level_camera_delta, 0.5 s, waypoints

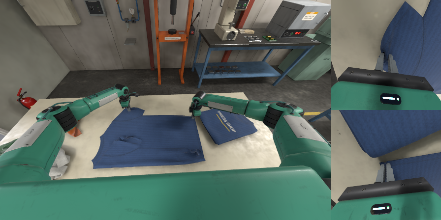R 215 710 490, 0 100 0, 4 0 -100, 5. L -298 711 570, 0 100 0, 5 0 -100, 13. Base. Head -3 52. Camera 1525, 0 79 62, 100 0 0

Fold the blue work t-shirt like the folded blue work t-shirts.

R500501501500498500499 L499503496500499500492 B500500500 E495497
